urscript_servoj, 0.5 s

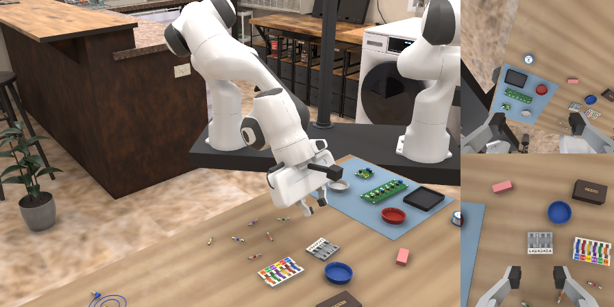R joints -11 47 43 100 -32 19 -193, 709 1 109, 29 42 -86, 83 -56 0, 40. L joints 2 -3 1 121 0 62 77, 593 334 277, 0 0 -100, 96 -27 0, 80. Camera 1578 18 678, -87 -21 -45, -22 98 -4
servoj([-0.1972, 0.8181, 0.7482, 1.7507, -0.5564, 0.3358, -3.3749]) # right
rq_move(126) # right
servoj([0.0303, -0.0478, 0.0173, 2.1109, 0.0058, 1.0757, 1.3411]) # left
rq_move(0) # left

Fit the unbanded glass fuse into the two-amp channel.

halt
